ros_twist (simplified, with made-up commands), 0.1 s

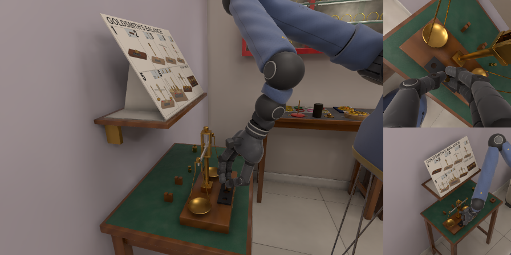R 608 33 85, 40 -6 -92, 50 -82 27, 0, tips 0 -13 175, 15 5 176, -15 12 178. Base. Camera 616 605 462, 17 -93 -33, -99 -16 -4

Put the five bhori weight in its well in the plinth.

twist: {linear: {x: 0.000, y: 0.000, z: 0.000}, angular: {x: 0.00, y: 0.00, z: 0.00}}
gripper: {position: 0.000}
thumb: {thumb_x: 0.000, thumb_y: 0.000, thumb_z: 0.000}
index: {index_x: 0.000, index_y: 0.000, index_z: 0.000}
middle: {middle_x: 0.000, middle_y: 0.000, middle_z: 0.000}
cmd_vel: {linear: {x: 0.000, y: 0.000}, angular: {z: 0.00}}
